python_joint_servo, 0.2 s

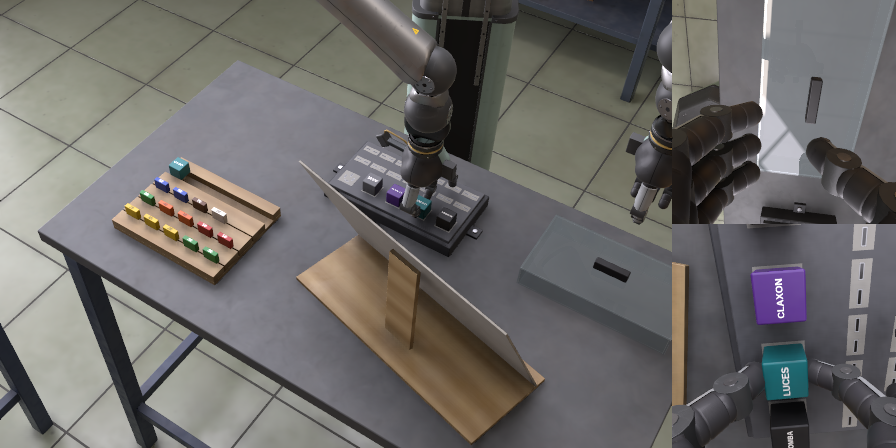R joints 88 15 -121 89 -59 1 12, 492 -71 919, -4 1 -100, -89 46 4, 21, tips 0 -19 143, 23 78 145, 0 19 145, -23 78 145. L joints 104 33 -123 82 -70 17 -70, 586 278 1056, -6 3 -100, 89 -45 -7, 29, tips 0 24 145, 23 -23 147, 0 -23 147, -23 -23 147. Torso joints 891. Base. Camera 1553 -99 2075, -65 -8 -76, -11 99 -1
right.servo_j([1.534, 0.257, -2.110, 1.554, -1.021, 0.015, 0.204])
right.gripper.move(0.021)
right.move_thumb(0.000, -0.019, 0.143)
right.move_index(0.023, 0.078, 0.145)
right.move_middle(0.000, 0.019, 0.145)
right.move_ring(-0.023, 0.078, 0.145)
left.servo_j([1.818, 0.579, -2.153, 1.424, -1.226, 0.289, -1.217])
left.gripper.move(0.029)
left.move_thumb(0.000, 0.024, 0.145)
left.move_index(0.023, -0.023, 0.147)
left.move_middle(0.000, -0.023, 0.147)
left.move_ring(-0.023, -0.023, 0.147)
torso.move(0.891)
base.move(0.000, 0.000, 0.000)

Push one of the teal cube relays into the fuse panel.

right.servo_j([1.529, 0.254, -2.113, 1.550, -1.021, 0.015, 0.203])
right.gripper.move(0.007)
right.move_thumb(0.000, -0.016, 0.142)
right.move_middle(0.000, 0.013, 0.144)
left.servo_j([1.819, 0.576, -2.153, 1.420, -1.227, 0.293, -1.220])
left.gripper.move(0.030)
left.move_thumb(0.000, 0.025, 0.145)
torso.move(0.890)
base.move(0.000, 0.000, 0.001)
